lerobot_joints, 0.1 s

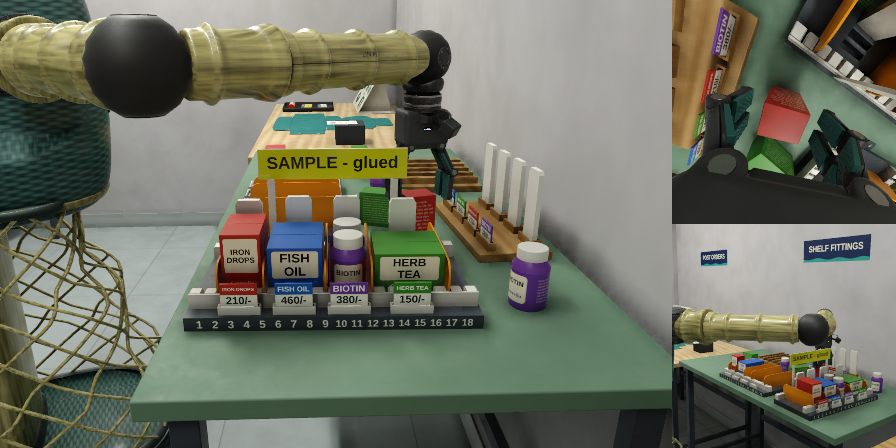R joints 94 74 85 98 -89 -88 -60, 702 -548 102, 0 0 -100, -100 9 0, 83. Torso joints 607. Base. Camera 222 -1395 384, 33 88 -33, 93 -36 -1
{"j1.pos": 94.2, "j2.pos": 73.9, "j3.pos": 84.8, "j4.pos": 98.2, "j5.pos": -89.1, "j6.pos": -88.5, "j7.pos": -60.4, "grip.pos": 74, "t1.pos": 606.8, "forward.pos": 0.0, "left.pos": 0.0, "turn_left.pos": 0.0}

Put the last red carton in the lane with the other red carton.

{"j1.pos": 94.1, "j2.pos": 73.9, "j3.pos": 84.8, "j4.pos": 98.2, "j5.pos": -89.1, "j6.pos": -88.4, "j7.pos": -60.4, "grip.pos": 45, "t1.pos": 606.8, "forward.pos": 0.0, "left.pos": 0.0, "turn_left.pos": 0.0}
